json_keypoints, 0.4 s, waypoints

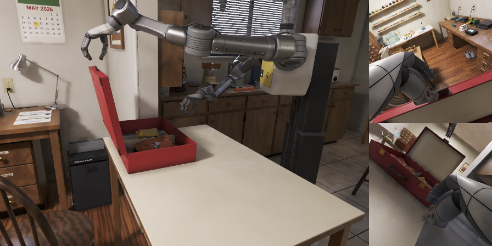R 529 -245 112, 32 30 -90, 65 62 44, 32, tips 15 27 134, 24 75 136, 7 75 135, -11 75 132. L 919 220 471, 20 -17 -96, -85 -53 -8, 32, tips 15 -26 134, 25 -75 135, 6 -74 135, -12 -75 132. Base. Camera 473 1286 522, 5 -95 -30, -100 -6 3
{"right": {"points": [490.9, -281.2, 220.1, 512.2, -260.9, 100.9, 546.1, -228.9, 123.8], "thumb": [14.6, 26.6, 134.5], "index": [24.4, 75.0, 135.6], "middle": [6.5, 74.5, 135.4], "ring": [-11.2, 75.0, 131.7]}, "left": {"points": [895.2, 240.8, 587.1, 897.0, 206.2, 469.3, 940.9, 233.5, 473.4], "thumb": [14.6, -26.4, 134.0], "index": [24.8, -74.9, 135.4], "middle": [6.1, -74.2, 135.5], "ring": [-11.6, -75.0, 131.7]}, "base": [0.0, 0.0, 0.000]}

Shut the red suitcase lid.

{"right": {"points": [490.9, -281.6, 219.9, 512.0, -261.4, 100.7, 546.2, -229.2, 123.7], "thumb": [14.8, 26.4, 134.5], "middle": [6.5, 75.2, 135.3]}, "left": {"points": [898.7, 238.5, 575.9, 904.3, 206.3, 458.4, 940.7, 229.0, 461.8], "thumb": [15.1, -31.0, 133.5], "index": [24.8, -72.3, 134.9], "middle": [6.1, -71.9, 134.9], "ring": [-11.6, -72.5, 131.7]}, "base": [-0.1, 0.0, 0.000]}
